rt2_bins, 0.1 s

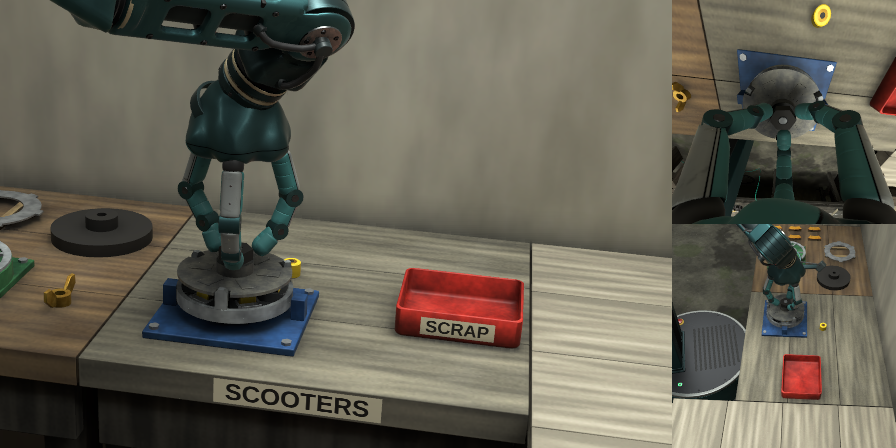R 346 -408 77, 0 0 -100, -60 -80 0, 32, tips 0 -24 152, 21 12 151, -21 12 151. Base. Camera -639 -407 489, 93 -9 -37, -8 -100 5

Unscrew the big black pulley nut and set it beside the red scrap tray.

0 128 127 129 126 128 104 196 128 128 128 129 128 129 128 128 128 128 128 128
